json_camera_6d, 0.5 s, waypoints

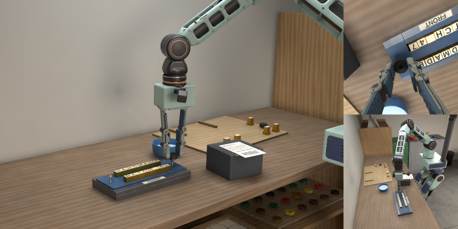R 3 95 1331, -2 97 25, -87 10 -48, 28. Base. Camera 1298, 2 -97 -25
{"arm": {"position": [0.003, 0.095, 1.331], "rotation": [0.491, 0.225, -0.841, -0.871, 0.104, -0.481], "gripper": 0.028}, "base": [0.000, 0.000, 0.000]}

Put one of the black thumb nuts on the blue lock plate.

{"arm": {"position": [0.003, 0.108, 1.335], "rotation": [0.406, 0.234, -0.884, -0.914, 0.087, -0.397], "gripper": 0.018}, "base": [0.000, 0.000, 0.000]}
